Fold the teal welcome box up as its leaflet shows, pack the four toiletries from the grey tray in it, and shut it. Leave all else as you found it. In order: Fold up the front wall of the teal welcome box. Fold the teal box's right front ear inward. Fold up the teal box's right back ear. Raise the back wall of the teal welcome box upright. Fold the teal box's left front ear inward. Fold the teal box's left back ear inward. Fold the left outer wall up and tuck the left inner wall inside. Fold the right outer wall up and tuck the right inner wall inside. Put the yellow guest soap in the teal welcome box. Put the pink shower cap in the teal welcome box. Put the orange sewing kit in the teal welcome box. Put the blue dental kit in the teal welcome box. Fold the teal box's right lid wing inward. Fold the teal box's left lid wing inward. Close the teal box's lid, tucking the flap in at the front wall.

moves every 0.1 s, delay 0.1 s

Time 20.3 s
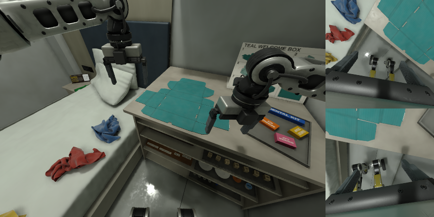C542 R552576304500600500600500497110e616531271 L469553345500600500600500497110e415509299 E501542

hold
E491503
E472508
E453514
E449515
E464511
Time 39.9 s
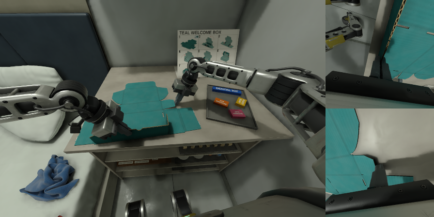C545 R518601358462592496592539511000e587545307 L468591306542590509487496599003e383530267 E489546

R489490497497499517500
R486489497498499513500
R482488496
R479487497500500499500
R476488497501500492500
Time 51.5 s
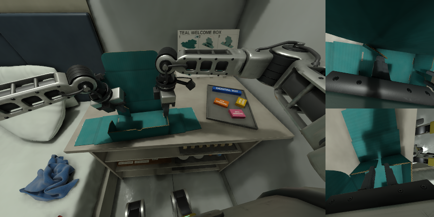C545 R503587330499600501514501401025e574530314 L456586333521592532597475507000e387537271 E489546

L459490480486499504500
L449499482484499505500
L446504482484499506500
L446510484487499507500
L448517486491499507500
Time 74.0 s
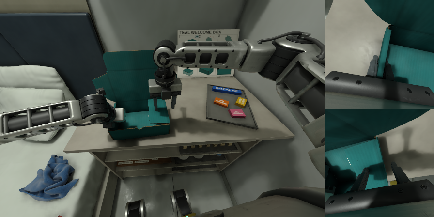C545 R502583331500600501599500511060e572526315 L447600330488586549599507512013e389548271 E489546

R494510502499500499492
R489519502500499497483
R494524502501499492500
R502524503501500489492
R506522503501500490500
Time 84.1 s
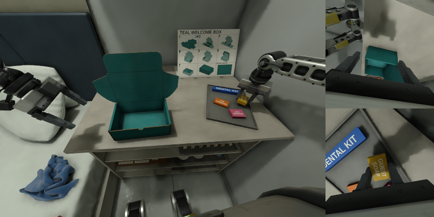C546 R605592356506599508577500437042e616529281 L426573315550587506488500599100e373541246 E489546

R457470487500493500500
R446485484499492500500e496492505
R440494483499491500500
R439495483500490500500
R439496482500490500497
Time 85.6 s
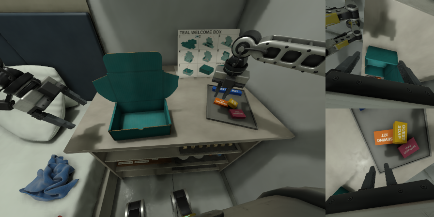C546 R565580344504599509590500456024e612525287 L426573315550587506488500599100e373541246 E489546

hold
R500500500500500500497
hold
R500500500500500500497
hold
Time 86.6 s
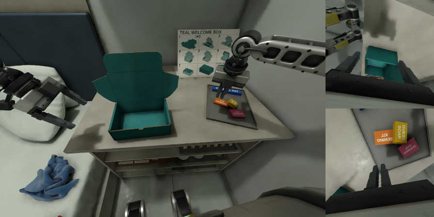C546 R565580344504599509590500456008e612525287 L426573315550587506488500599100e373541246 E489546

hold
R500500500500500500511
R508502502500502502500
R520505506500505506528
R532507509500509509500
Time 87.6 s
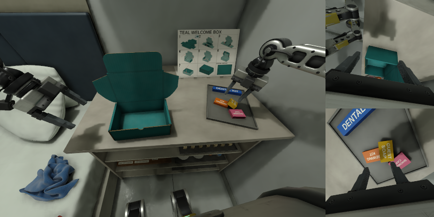C546 R588585350483598511576520438056e620530275 L426573315550587506488500599100e373541246 E489546

R520505506500506506500
R508502503
hold
hold
R497514501
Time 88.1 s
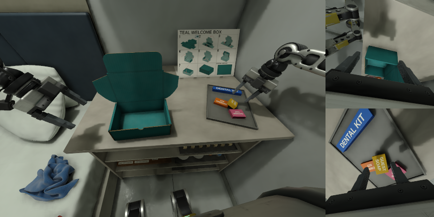C546 R595587352477596513569526433056e620530274 L426573315550587506488500599100e373541246 E489546

R494527502501500500497
R493529503
R495522503500500500497
R497512502
hold
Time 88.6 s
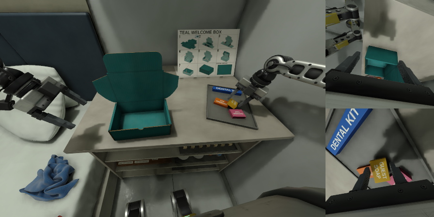C546 R593598353477596513569526433052e619532277 L426573315550587506488500599100e373541246 E489546

hold
R500500500500500500497
hold
R500500500500500500497
hold
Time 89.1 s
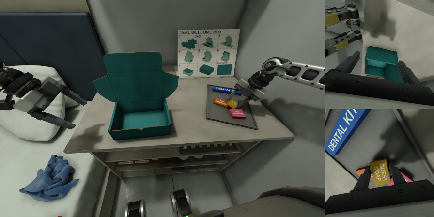C546 R593599354477596513569526433046e619532277 L426573315550587506488500599100e373541246 E489546

R500500500500500500497
hold
R500500500500500500497
hold
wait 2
R500483500
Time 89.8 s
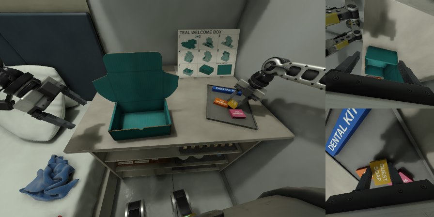C546 R593599354477596513569526433042e619532277 L426573315550587506488500599100e373541246 E489546

R498465499
R486455495501498499500
R472458491501495498500e500489499 Le500500500
R457471487501492497500
R446486483501490496500
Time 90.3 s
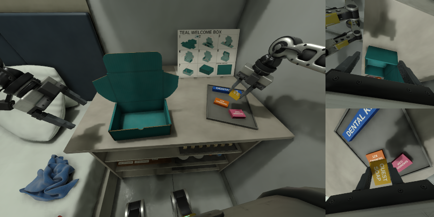C546 R581579350479597513574525438042e619528276 L426573315550587506488500599100e373541246 E489546

R440496481501489495500
R439497481501488495500
R440496481501488495500e483492525
R440496481501489496500
R440496482502489496500
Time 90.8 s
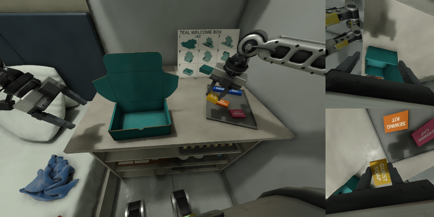C546 R549577340486598512588518456042e612525288 L426573315550587506488500599100e373541246 E489546

R440497482501489495500
R439498484501488495500
R438498487502488496500e453489535
R438498490503489497500e448489532
R438499493503489497500e445491528
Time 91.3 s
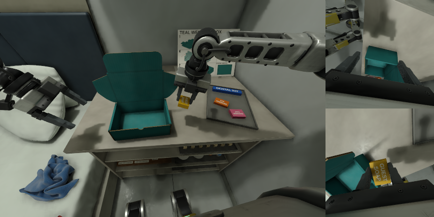C546 R516576333492599513596511476042e589520306 L426573315550587506488500599100e373541246 E489546

R437500496503489496500e440493524
R437501499503488496500e436496519
R437501501503488497500e435498513
R437501501503489497500e437497506
R437501501504489497500e435499500
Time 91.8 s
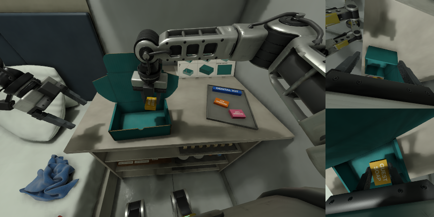C546 R482576333496599517600504497042e555518316 L426573315550587506488500599100e373541246 E489546

R439502501504489497500
R452509501503491498500
R469515502502494499500
R485512502501497500500
hold
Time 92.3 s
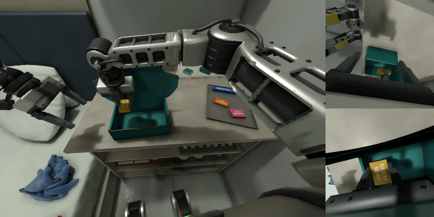C546 R460581334498598520599500511042e532521313 L426573315550587506488500599100e373541246 E489546

hold
hold
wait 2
R501500501
hold
hold
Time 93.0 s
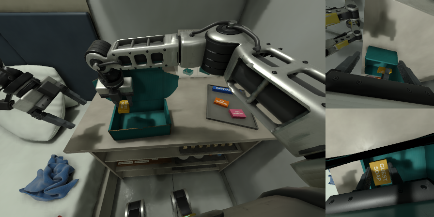C546 R460581334498598521599500511042e533521314 L426573315550587506488500599100e373541246 E489546

hold
R500514500
R500530500
R500541500
R500542500
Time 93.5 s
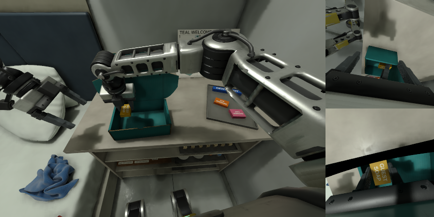C546 R460592334498598521599500511042e532526314 L426573315550587506488500599100e373541246 E489546

R500532500
R500519500
R500508500
hold
R500500500
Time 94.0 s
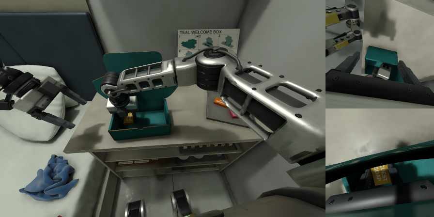C546 R460602334498598521599500511042e531532314 L426573315550587506488500599100e373541246 E489546

hold
R500500500500500500506
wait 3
R500498500
R500486500
R500473500
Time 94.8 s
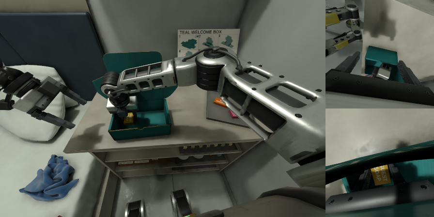C546 R460601334498598521599500511048e531530314 L426573315550587506488500599100e373541246 E489546

R500461500
R503456499500501500500
R517459499500506500500
R533467499499512500503
R548481500498518500500
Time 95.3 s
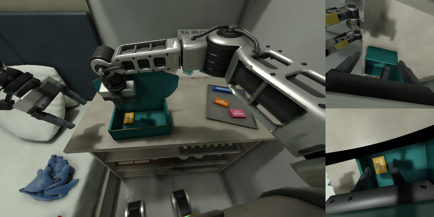C546 R467579334499598521600500502048e539519315 L426573315550586506488500599100e373541246 E489546

R558493499498522500505
R563499499499524500500
R563500499499524500500
R563500499498524500500
R563500500498524500504
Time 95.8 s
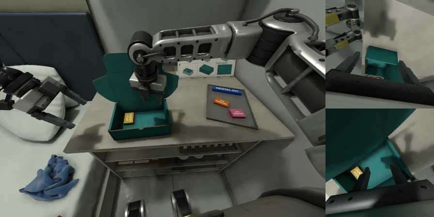C546 R496577333505598518594501465053e568517314 L426573315550586506488500599100e373541246 E489546

R563500501498524500500e552499485
R563501502498524500500e552498480
R563501503499524500500e549503477
R562502504499523501503e548507473
R562502505499523501500
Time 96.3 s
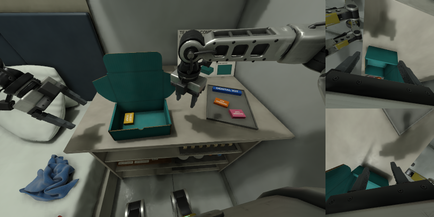C546 R530577333511599511569501427060e595518302 L426573315550586506488500599100e373541246 E489546

R562502505499524501500
R562502506499524501500
R562502507499523500504
R562503507499523500500
R562503506499523501500
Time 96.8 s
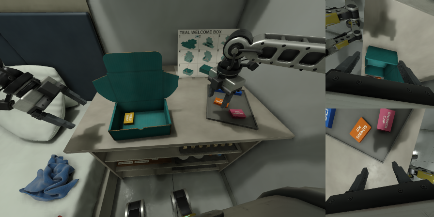C546 R564578336512599505531501405064e614524285 L426573315550586506488500599100e373541246 E489546

R562505506500524501500
R558509506500522501500
R540519505500515500500
R521527502500508500503
R508520501e500500498
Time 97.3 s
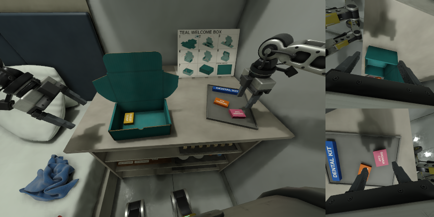C546 R591584338510599500495500400064e620528275 L426573315550587506488500599100e373541246 E489546

hold
hold
hold
hold
hold
R499516497500500500497
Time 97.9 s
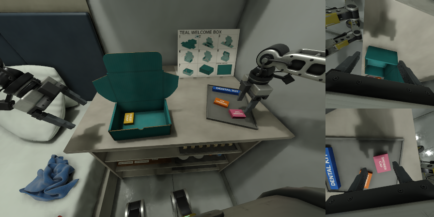C546 R593588338510599500494500400067e620527274 L426573315550587506488500599100e373541246 E489546

R499531494500499500500
R500534495
R500527499500500500497
R500515500500500500500
R500505500500500500497
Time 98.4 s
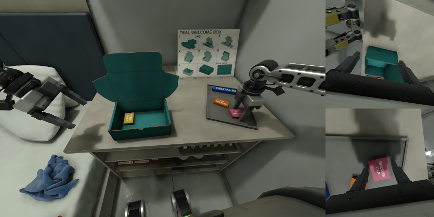C546 R592602336510599499495500400061e620530275 L426573315550587506488500599100e373541246 E489546

hold
R500499500500500500497
hold
R500500500500500500497
R500500500
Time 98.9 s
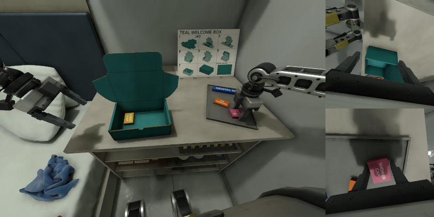C546 R592602336510599499495500400052e620530275 L426573315550587506488500599100e373541246 E489546

R500500500500500500497
hold
R500500500500500500497
hold
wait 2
R500484500
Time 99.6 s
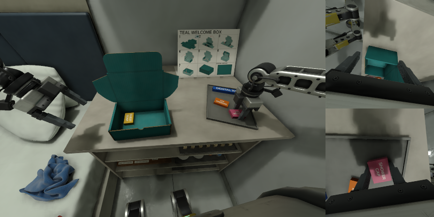C546 R592602336510599499495500400047e620530275 L426573315550587506488500599100e373541246 E489546

R498466500500499500500
R488456499500494500500
R474457498500489500500
R458469497500482500500
R446483496500477500500e486489523
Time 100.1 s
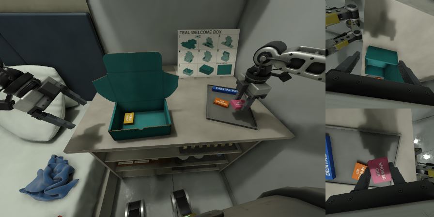C546 R582583336510599502511500401047e619527277 L426573315550587506488500599100e373541246 E489546

R441492496500475500500e482489528
R440494495500474500500e478489530
R440495494499474500500
R440494495499474500500
R439494496500474501500
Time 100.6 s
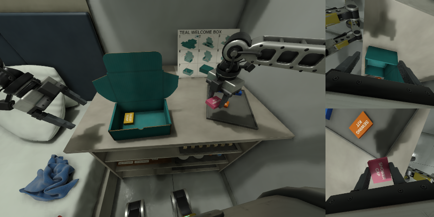C546 R550578334509599506556500417047e606521293 L426573315550587506488500599100e373541246 E489546

R440495495500474501500
R440495496500475500500e459490529
R440496498500475500500e455491527
R440497499500474501500e452495524
R440498499500474501500e452498520
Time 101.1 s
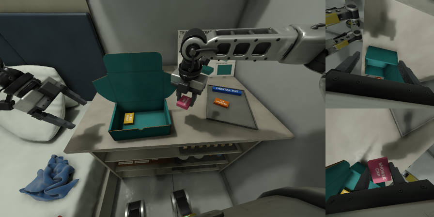C546 R517576332505599509588500453047e584517309 L426573315550587506488500599100e373541246 E489546

R440499500500474500500e449499517
R439501501500474500500e449500513
R439502503500474501500
R443503503500475501500
R456510502500481501500
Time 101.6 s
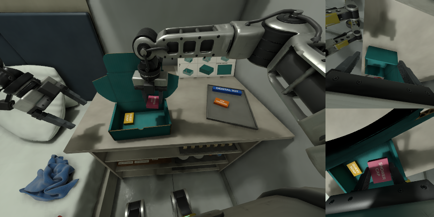C546 R485577334501600510600500500047e555518316 L426573315550587506488500599100e373541246 E489546

R471516502501488501500
R486512502501494500500
R496504501
hold
hold
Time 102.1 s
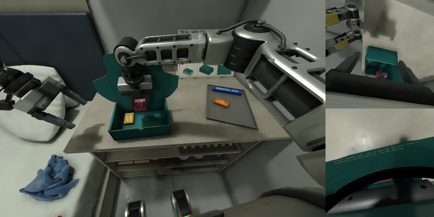C546 R477581334499599511599499511047e548521316 L426573315550587506488500599100e373541246 E489546

hold
hold
R500510500
R500521500
R500530500
R500533501
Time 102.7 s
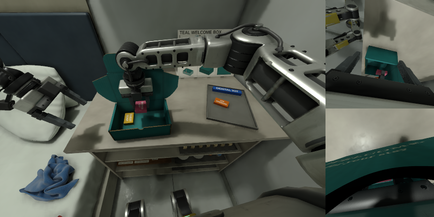C546 R477587334499599511599500511047e547525317 L426573315550587506488500599100e373541246 E489546

R500532500
R500526500
R500519500
R500512500
R500506500
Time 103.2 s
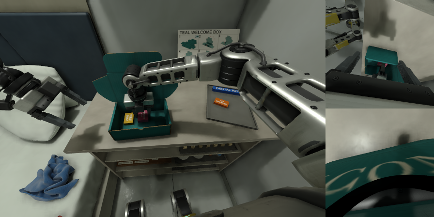C546 R477601334499599511599500511047e546531317 L426573315550587506488500599100e373541246 E489546

hold
hold
hold
R500500500500500500506
hold
hold
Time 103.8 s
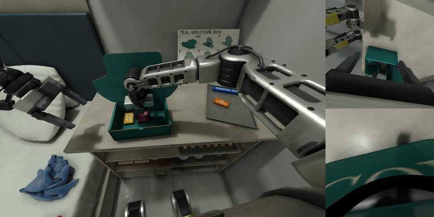C546 R477602334499599511599500511053e546532317 L426573315550587506488500599100e373541246 E489546

hold
R500493500
R500480500
R500467500
R500459500
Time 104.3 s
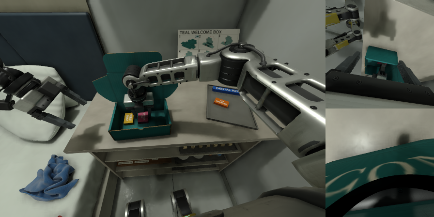C546 R477597334499599511599500511053e547528317 L426573315550587506488500599100e373541246 E489546

R507458499499504500500
R520460497497511501500
R535471494496520502500
R549486492494528502500
R557496491493532502503e556496492
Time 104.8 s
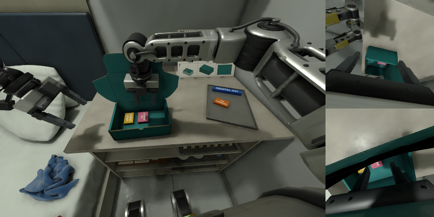C546 R487577332499600507599502490053e562519316 L426573315550586506488500599100e373541246 E489546

R560499492493534502500
R560500494493535503504
R560500499494536504500
R560501505495536504500
R558501511495535505500
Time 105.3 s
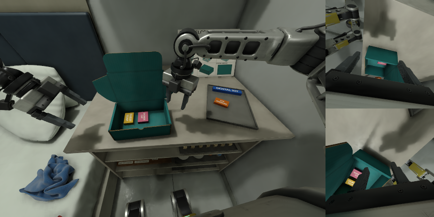C546 R519577329493600498573503431057e594521304 L426573315550586506488500599100e373541246 E489546

R557501517496535506500e546506465
R556501522498535507500
R554502525499534507503
R553503527499533507500
R553502528499533507500
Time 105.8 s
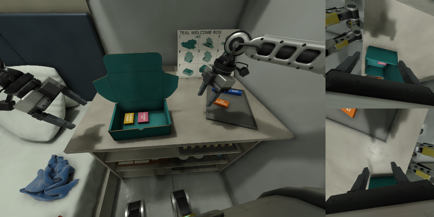C546 R550578340479598502516505401060e613526286 L426573315550587506488500599100e373541246 E489546

R553502528499534506500
R552504528499534506500
R552507528499533507500
R542514522500527506503
R525524513500516503500
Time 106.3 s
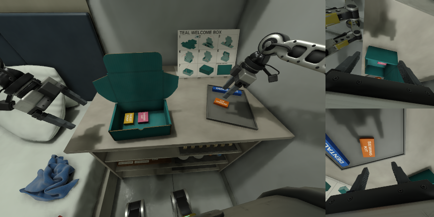C546 R578580354471594515454501411062e618529277 L426573315550587506488500599100e373541246 E489546

R511524506500507501500
R503513502
hold
R500500500
hold
